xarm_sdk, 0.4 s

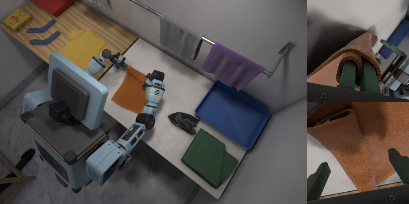R 649 -23 62, -1 50 -87, -100 0 1, 95. L 644 146 73, 19 -83 -52, 38 -43 82, 8. Base. Camera 213 -483 1267, 25 25 -94, 61 -79 -5
right.set_servo_cartesian([648.6, -23.2, 62.0, 179.3, 30.1, -90.2])
right.set_gripper_position(732)
left.set_servo_cartesian([643.9, 146.4, 72.5, 122.4, 13.6, 21.6])
left.set_gripper_position(66)
base.move(0.0, 0.0, 0.0)

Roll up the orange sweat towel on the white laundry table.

right.set_servo_cartesian([648.5, -19.6, 22.8, 179.5, 30.2, -90.1])
left.set_servo_cartesian([643.9, 146.2, 72.6, 122.4, 13.6, 21.6])
left.set_gripper_position(72)
base.move(0.0, -0.1, 0.0)
